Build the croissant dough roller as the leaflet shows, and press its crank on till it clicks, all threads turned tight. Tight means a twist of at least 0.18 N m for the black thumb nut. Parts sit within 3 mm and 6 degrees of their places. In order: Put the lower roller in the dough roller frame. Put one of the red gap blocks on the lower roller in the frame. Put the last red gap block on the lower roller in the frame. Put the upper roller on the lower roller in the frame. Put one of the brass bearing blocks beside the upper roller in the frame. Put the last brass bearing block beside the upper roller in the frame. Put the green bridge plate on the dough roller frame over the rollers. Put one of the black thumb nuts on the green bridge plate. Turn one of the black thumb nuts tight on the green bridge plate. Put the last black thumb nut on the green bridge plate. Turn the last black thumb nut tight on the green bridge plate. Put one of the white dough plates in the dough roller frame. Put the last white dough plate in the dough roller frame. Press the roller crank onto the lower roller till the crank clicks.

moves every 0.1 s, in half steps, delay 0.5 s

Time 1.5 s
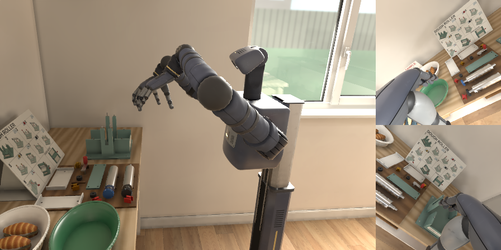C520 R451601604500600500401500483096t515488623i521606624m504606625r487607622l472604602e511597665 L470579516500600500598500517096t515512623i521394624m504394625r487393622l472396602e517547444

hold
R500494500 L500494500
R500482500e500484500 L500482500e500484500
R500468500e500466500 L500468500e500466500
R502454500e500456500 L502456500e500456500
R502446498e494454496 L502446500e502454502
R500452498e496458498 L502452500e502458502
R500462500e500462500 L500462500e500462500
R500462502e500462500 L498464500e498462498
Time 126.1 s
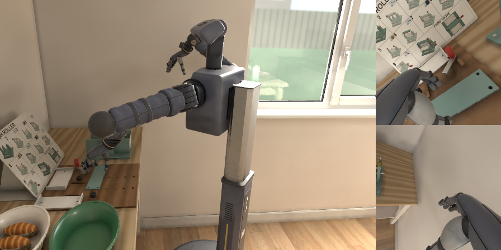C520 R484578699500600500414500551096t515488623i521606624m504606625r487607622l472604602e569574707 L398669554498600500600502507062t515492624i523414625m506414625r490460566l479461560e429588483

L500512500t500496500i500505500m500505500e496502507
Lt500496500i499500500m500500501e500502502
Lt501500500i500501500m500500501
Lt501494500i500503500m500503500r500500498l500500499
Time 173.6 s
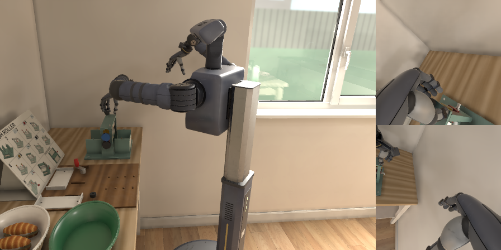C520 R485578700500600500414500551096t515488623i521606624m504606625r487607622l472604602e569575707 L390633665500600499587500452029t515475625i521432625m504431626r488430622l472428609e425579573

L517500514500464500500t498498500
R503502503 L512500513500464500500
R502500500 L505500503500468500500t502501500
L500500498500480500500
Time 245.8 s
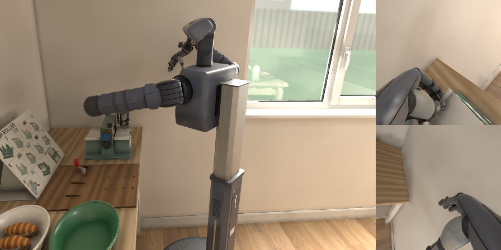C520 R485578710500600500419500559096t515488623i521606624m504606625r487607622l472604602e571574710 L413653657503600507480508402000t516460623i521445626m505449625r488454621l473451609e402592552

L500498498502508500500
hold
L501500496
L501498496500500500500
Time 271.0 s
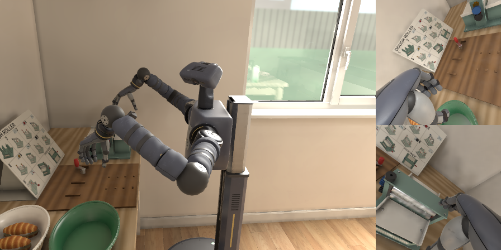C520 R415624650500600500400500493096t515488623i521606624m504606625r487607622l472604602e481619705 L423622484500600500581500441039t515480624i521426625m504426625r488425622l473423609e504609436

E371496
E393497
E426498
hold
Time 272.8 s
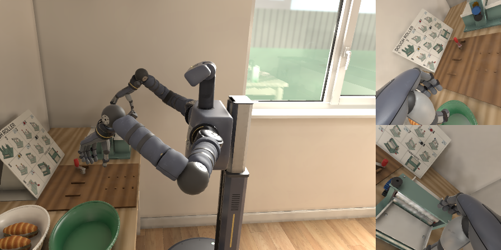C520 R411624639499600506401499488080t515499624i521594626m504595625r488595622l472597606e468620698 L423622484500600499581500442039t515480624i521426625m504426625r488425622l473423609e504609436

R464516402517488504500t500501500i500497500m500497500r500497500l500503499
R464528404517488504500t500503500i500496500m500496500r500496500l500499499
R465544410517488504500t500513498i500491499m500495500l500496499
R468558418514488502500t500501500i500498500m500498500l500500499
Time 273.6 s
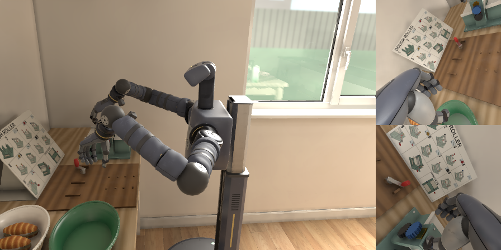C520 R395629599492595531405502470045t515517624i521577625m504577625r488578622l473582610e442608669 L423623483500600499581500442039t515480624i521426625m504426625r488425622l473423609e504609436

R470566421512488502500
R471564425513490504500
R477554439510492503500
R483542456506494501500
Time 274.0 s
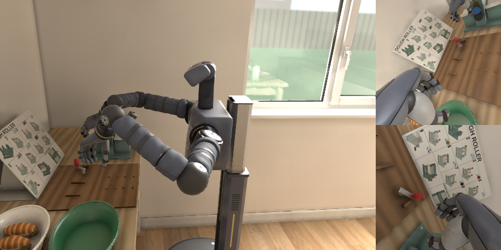C520 R387645580487590542408504462043t515518624i521576625m504576625r488577622l473579609e433612647 L423622484500600499581500442039t515480624i521426625m504426625r488425622l473423609e504609436

R491522477502496502500
hold
hold
hold
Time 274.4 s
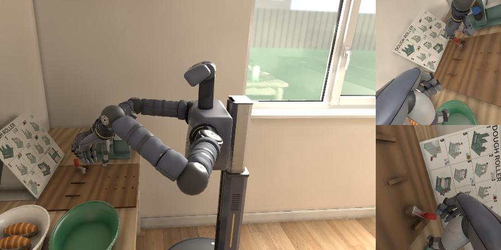C520 R381659564483585549411507456044t515517624i521576625m504576625r488577622l473579609e431616630 L423623483500600499581500442039t515480624i521426625m504426625r488425622l473423609e504609436

R500518502500502498500e500518500 Le500500500
R498538502
R498546502498502498500
R498546502498502498500t500504500i500496500m500496500r500496500l500497500
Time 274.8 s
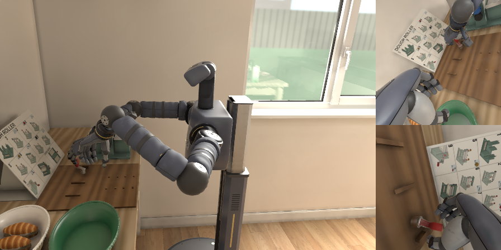C520 R380662561481585550411507454044t515517624i521576625m504576625r488577622l473579609e431617627 L423622484500600499581500441039t515480624i521426625m504426625r488425622l473423609e504609436

R498540502t500505500i500495500m500495500r500495500l500496500
R500532502i500495500m500495500r500495500l500496500
R502518500t500504500i500495500m500495500r500495500l500496500
Rt500504500i500495500m500495500r500495500l500496500
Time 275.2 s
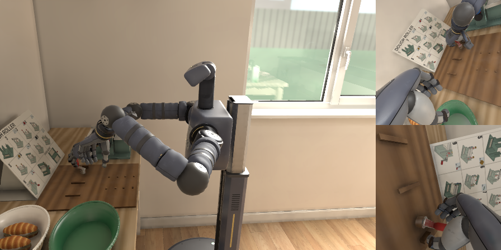C520 R379668562483585550411508455044t515517624i521576625m504576625r488577622l473579609e431622627 L423623483500600500581500442039t515480624i521426625m504426625r488425622l473423609e504609436

Rt500504500i500495500m500495500r500495500l500495500
Rt500504500i500495500m500495500r500495500l500495500
Rt499504500i500497500m500495500r500495500l500495500
Rt499504500i500500499m499500500r500495500l500495500
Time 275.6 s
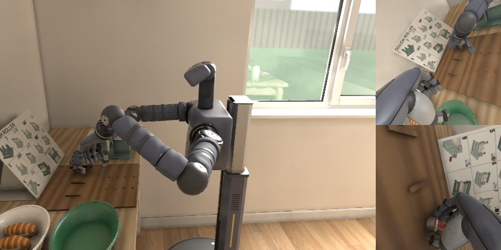C520 R379675562483585549411508456033t515522624i521570625m504570625r488570622l473574609e431625627 L423623483500600500581500442039t515480624i521426625m504426625r488425622l473423609e504609436

Rt500505499i500496499m500499499r500495500l500494500
Rt502517495i500489497m500495498r500497500
Rt503528489i499483495m501491496
Rt503530488i499482494m501490496
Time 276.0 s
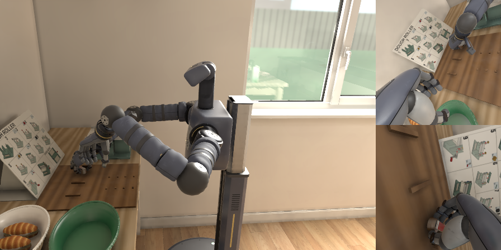C520 R379675562483585549411508456024t515526625i521566626m504565626r488564622l472568609e431625627 L423623483500600500581500442039t515480624i521426625m504426625r488425622l473423609e504609436

R500496500t503530488i499481494m500489496r500499500l500499500
R500480500t503529488
R499460504i499480493m500489496l500499500
R501440524492504497500
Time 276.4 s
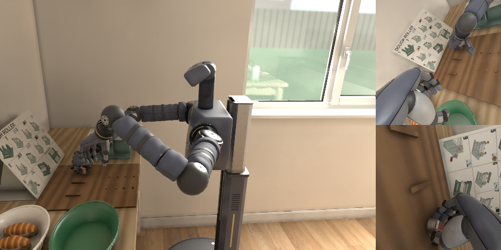C520 R379675562483585549411508456021t515529624i521565625m504565625r488559622l472562609e431625627 L423623483500600500581500442039t515480624i521426625m504426625r488425622l473423609e504609436

R505426548485506494500
R506422568478508491500e506480582
R505424576476510489500
R503426578476510489500
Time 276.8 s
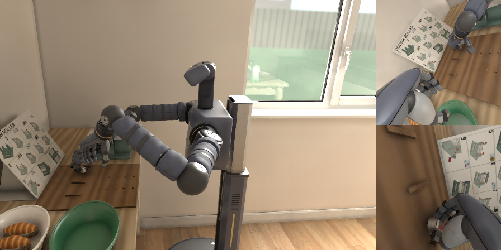C520 R379671562483585549411508456020t515531624i521566626m503565625r488559622l472561609e431623627 L423623483500600500581500442039t515480624i521426625m504426625r488425622l473423609e504609436

R505426576476510491500
R507428576476510491500
R505426578474510490500
R505426578474508490500
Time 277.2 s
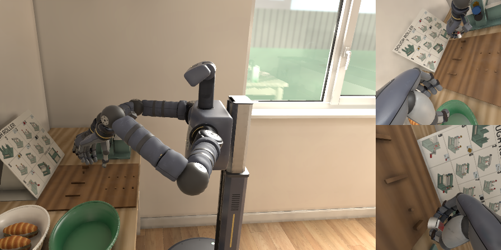C520 R381655575491593537409507460020t515531624i520566626m504565625r488559622l472561609e432618643 L423622484500600500581500441039t515480624i521426625m504426625r488425622l473423609e504609436

R506428580476508489500
R506436584474510490500
R507444590472512488500
R506454596470512488500t502528489
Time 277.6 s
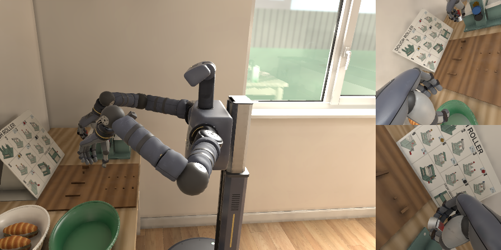C520 R382639591500598519406506466020t515531624i520566626m504565625r488559622l472561609e437614661 L423623483500600500581500442039t515480624i521426625m504426625r488425622l473423609e504609436

R507458600470512488500
R507462600468512487500
R508462600468512487500
R508466598470512488500
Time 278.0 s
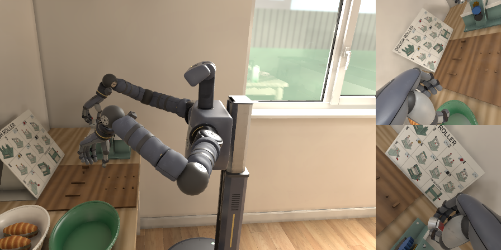C520 R384627606507600501405507470020t515531624i520566626m504565625r488559622l472561609e443612671 L423623483500600500581500442039t515480624i521426625m504426625r488425622l473423609e504609436

R508468600470512488500
R508476600468512488500
R508484600468512488500
R508500596470512486500
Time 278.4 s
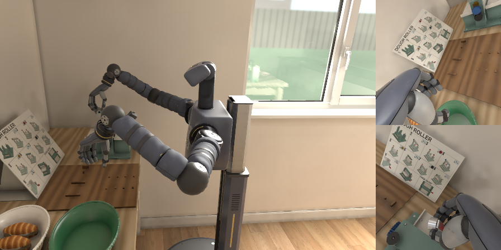C520 R386616629516595473403510478020t515531624i520566626m504565625r488559622l472561609e455614687 L423623484500600500581500442039t515480624i521426625m504426625r488425622l473423609e504609436

R507516590470512488500
R507548578474510490500
R507574564481508493500
R504592544487506494500
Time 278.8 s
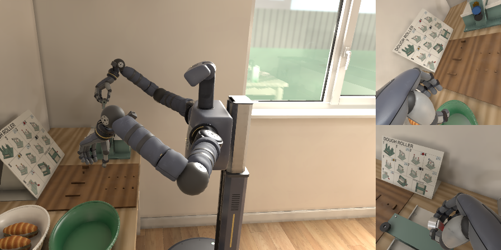C520 R388610650520584450402514484020t515531624i520566626m504565625r488559622l472561609e463615694 L423622484500600500581500442039t515480624i521426625m504426625r488425622l473423609e504609436

R502598528493504497500
R502602516496502499500
R502602512
R501602510498502498500
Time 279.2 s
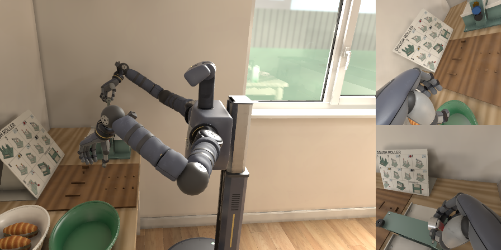C520 R389619667522571433403519488020t515531624i520566626m504565625r488559622l472561609e472621700 L423622484500600500581500442039t515480624i521426625m504426625r488425622l473423609e504609436

R501600510498502498500
R501580506
R501554504498500500500e501530496
R500528500
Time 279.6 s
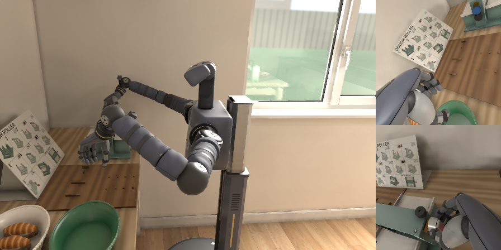C520 R390641671522567429403520489020t515531624i520566626m504565625r488559622l472561609e479628703 L423623483500600500581500442039t515480624i521426625m504426625r488425622l473423609e504609436

hold
R500498500
hold
hold
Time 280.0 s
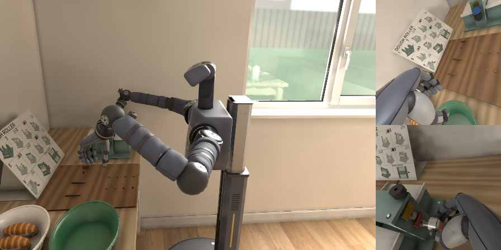C520 R390658673522566428403521489020t515531624i520566626m504565625r488559622l472561609e481631704 L423622484500600500581500442039t515480624i521426625m504426625r488425622l473423609e504609436

hold
R500500498500500498500
R501500494499502496500
R501500492499502494500
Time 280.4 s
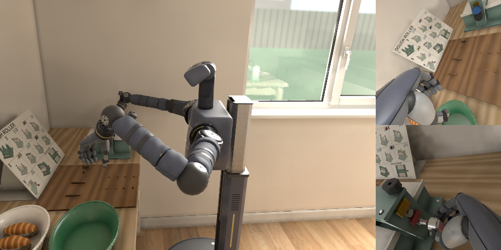C520 R390660673522566428403520489020t515531624i520566626m504565625r488559622l472561609e481634703 L423622484500600500581500441039t515480624i521426625m504426625r488425622l473423609e504609436

R501500492
R501500490500500498500
R500500488
R501500490
R502500488
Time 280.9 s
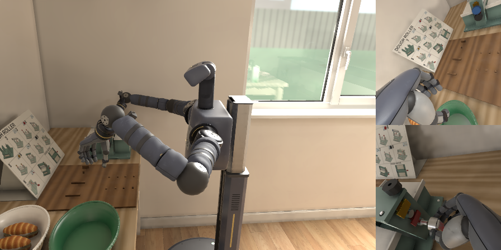C520 R390660672523565427403523490020t515531624i520566626m504565625r488559622l472561609e481634703 L423623484500600500581500442039t515480624i521426625m504426625r488425622l473423609e504609436

R502500486
R500500488
R501500490
R501500490
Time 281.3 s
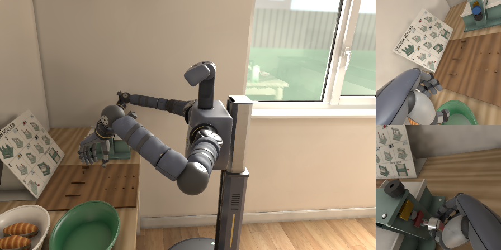C520 R390660670523564427403524490020t514530624i520565626m504565626r488559622l472561609e481634703 L423622484500600499581500441039t515480624i521426625m504426625r488425622l473423609e504609436

R501500492
hold
hold
hold
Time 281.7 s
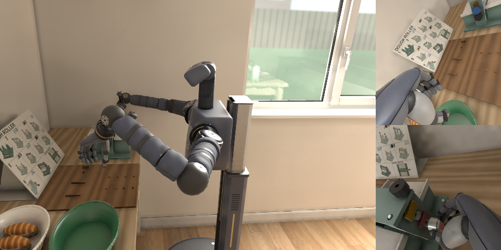C520 R390660667524564427403524490020t514530624i520565626m504565625r488559622l472561609e481634703 L423622484500600500581500441039t515480624i521426625m504426625r488425622l473423609e504609436

R501500492
R500500486t504527489m501488495
R502500486
R502500484
R503500481
R503500479
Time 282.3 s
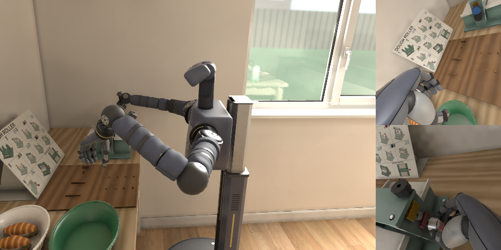C520 R390660667523564427403524490020t514530624i520565626m504565625r488559622l472561609e482634703 L423622484500600499581500441039t515480624i521426625m504426625r488425622l473423609e504609436

Rt505528489
R503500479
hold
R503500477 L501502494
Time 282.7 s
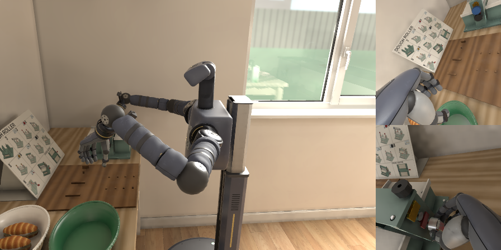C520 R390660667523565427403524491020t514530624i520565625m504565625r487558621l472561609e482634703 L423622484500600499581500441039t515480624i521426625m504426625r488425622l473423609e504609436

hold
Rt505530488i500482494m500490497
hold
R502500475
R504500471
R504500469
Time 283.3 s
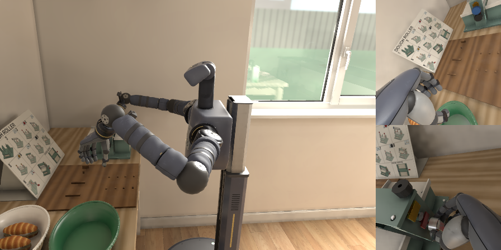C520 R390660667523565427403524491020t514530624i520565625m504565625r487558621l472561609e482634703 L423622484500600499581500441039t515480624i521426625m504426625r488425622l473423609e504609436

R503500467
R505500465
R505502465
R505502463
hold
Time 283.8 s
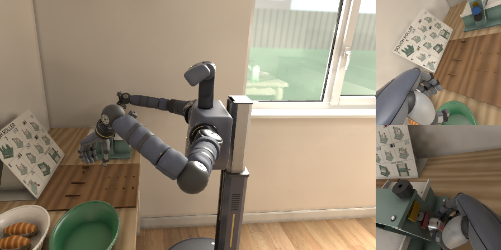C520 R390660666522565428403524491020t513530624i520565625m503565626r487559621l472561609e482634703 L423622485500600499581500441039t515480624i521426625m504426625r488425622l473423609e504609436

hold
R505502463
hold
hold
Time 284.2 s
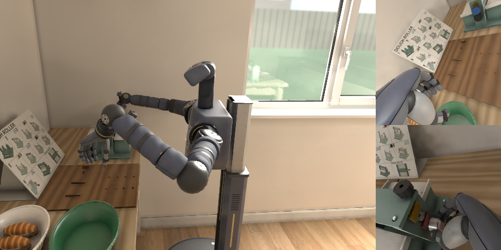C520 R390660666522566428403524492020t513530624i519565625m503565626r487559621l472561609e483634704 L423622485500600499581499441039t515480624i521426625m504426625r488425622l473423609e504609436

R500498488500498500500
R502502484498496498500
R501502490
R500504498 L498500498
R500502500
R502502498498500500500
hold
L500500502
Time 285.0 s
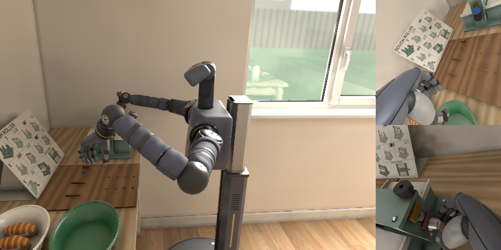C520 R390660666523566428403524491020t513530624i519565625m503565626r487559621l472561609e481634703 L423622484500600499581500442039t515480624i521426625m504426625r488425622l473423609e505609436

R500502498
hold
hold
R501502496t501515495i500490497m501495498
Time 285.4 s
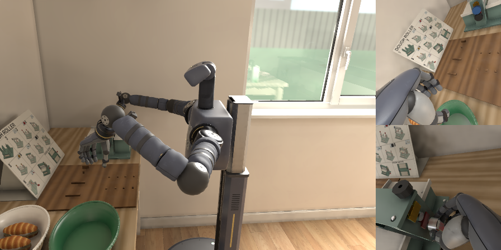C520 R390660666523565427403524490020t514530624i520565626m503565626r488559622l472561609e482634703 L423622483500600500581500442039t515480624i521426625m504426625r488425622l473423609e504609436

R501500494t500499500i500499500m500499500
Rt500499500i500501500m500501500r500502500l500502500 L500500498
Rt500498500i500503500m500503500r500503500l500503500
R501500494t500497500i500504500m500504500r500505500l500505500 L503500495
Rt501492500i500507500m500508500r500510500l500510500
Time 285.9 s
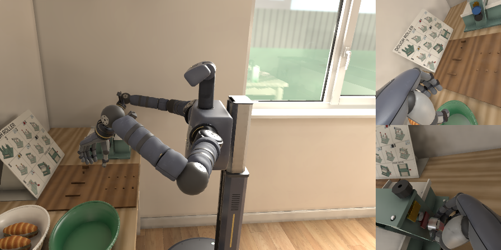C520 R390660667523565427403524490020t514530624i520565626m503565626r488559622l472561609e482635703 L423622484500600500581500442039t515480624i521426625m504426625r488425622l473423609e504609436

Rt501489500i500509499m500510499r500518501l500513500
Ri501507499m500507499r500519501l500513500
Rr501519500
R500496502i501501500r500505500
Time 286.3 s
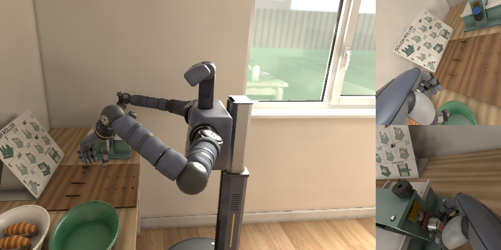C520 R390660666523565427403524490025t514527624i520568626m504568626r488559621l472563609e482634703 L423622484500600499581500441039t515480624i521426625m504426625r488425622l473423609e504609436

R502476516r500499500
R506452529r500496501 L500500502
R519428534 L498500502
R531416530r500499500
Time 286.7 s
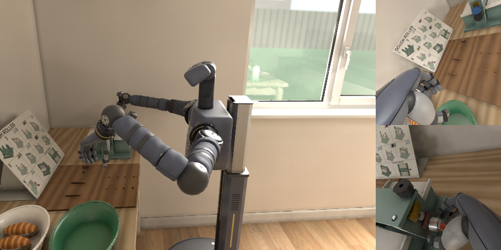C520 R390660666523565427403524490045t515517624i520577625m504577625r488577621l472578610e482635703 L423622483500600500581500442039t515480624i521426625m504426625r488425622l473423609e504609436

R529428522
R522448515
R511474506
hold
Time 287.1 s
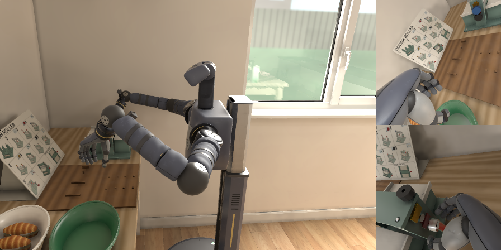C520 R391653670523564427403524490047t515516624i521578625m504578625r488579622l472579609e482632704 L423622484500600500581500442039t515480624i521426625m504426625r488425622l473423609e504609436

R498500498 L502500498
L502500498
hold
hold
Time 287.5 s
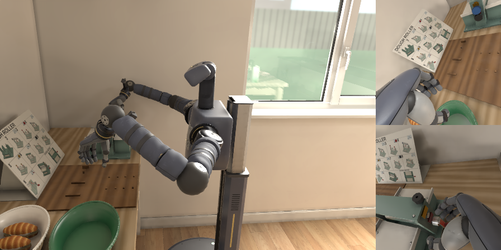C520 R397639674523565427403524490047t515516624i521577625m504578625r488578622l472579609e485628706 L423622484500600500581500442039t515480624i521426625m504426625r488425622l473423609e504609436

hold
hold
hold
hold
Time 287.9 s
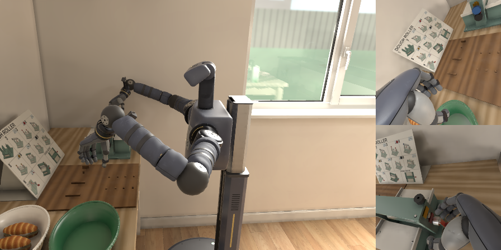C520 R397639674523564427403524490047t515516624i521577625m504578625r488578622l472579609e485628705 L423623483500600500581500442039t515480624i521426625m504426625r488425622l473423609e504609436

hold
hold
hold
hold
